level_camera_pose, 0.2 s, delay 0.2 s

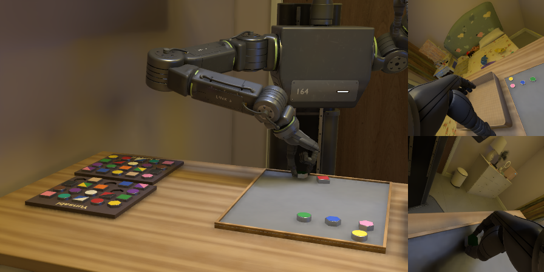R 246 387 1285, 0 100 0, 95 0 30, 12, tips 13 22 105, 13 57 106, 6 37 56, -8 34 50, -18 33 45. L 423 42 1145, 0 100 0, -5 0 100, 81, tips 13 10 103, 18 -89 104, 3 -90 105, -11 -90 102, -24 -88 86. Base. Camera 415, 0 23 97, 100 -1 0
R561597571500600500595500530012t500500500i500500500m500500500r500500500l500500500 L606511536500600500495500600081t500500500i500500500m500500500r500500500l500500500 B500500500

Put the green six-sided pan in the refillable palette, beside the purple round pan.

R556590570500600500600500509000t501507499i501493499
